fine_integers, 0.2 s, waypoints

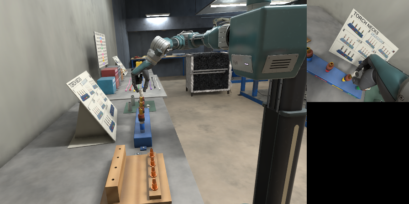R 472 -210 984, 1 1 -100, 100 -2 0, 7, tips 17 30 124, 15 61 126, 6 44 68, -10 42 60, -22 40 55. Base. Camera 471 667 1180, -6 -96 -29, -100 8 -5
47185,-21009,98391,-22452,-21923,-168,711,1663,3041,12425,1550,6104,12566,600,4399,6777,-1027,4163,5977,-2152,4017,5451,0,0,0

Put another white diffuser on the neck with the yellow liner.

47182,-21021,98402,-22478,-21903,-180,0,1709,3517,12318,1594,5636,12381,591,4386,6831,-1047,4186,5947,-2073,3961,5512,9,-3,1
